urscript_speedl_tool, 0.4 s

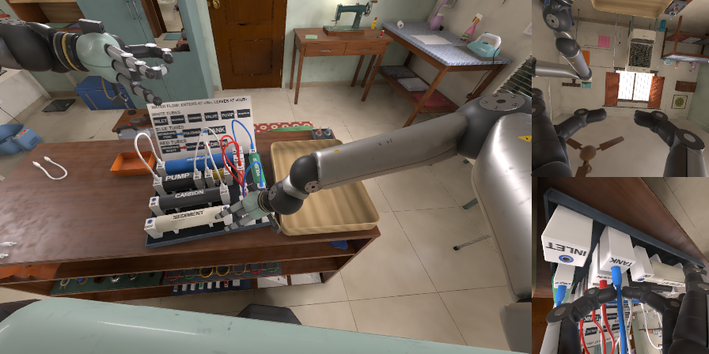R -66 546 330, -48 79 39, -70 -7 -71, 5, tips 0 -14 129, 23 90 138, 0 9 131, -23 91 138. L -191 161 424, 98 17 13, -13 1 99, 35, tips 0 27 129, 23 -102 129, 0 -26 130, -23 -102 129. Base. Head 6 50. Camera 1475, 0 77 63, 100 0 0

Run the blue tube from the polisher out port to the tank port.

speedl(in_tool([0.000, 0.001, -0.001, 0.00, 0.00, 0.00]), a=5) # right
rq_move(203) # right
set_thumb([0.000, -0.007, -0.001]) # right
set_index([0.000, 0.012, -0.008]) # right
set_middle([0.000, 0.013, -0.001]) # right
set_ring([0.000, 0.009, -0.007]) # right
speedl(in_tool([0.000, 0.000, 0.000, 0.00, 0.00, 0.00]), a=5) # left
rq_move(204) # left
set_thumb([0.000, -0.003, 0.000]) # left
set_index([0.000, 0.000, 0.000]) # left
set_middle([0.000, 0.012, 0.000]) # left
set_ring([0.000, 0.000, 0.000]) # left
set_base([0.000, 0.000, 0.000])
set_head([0.00, 0.00])
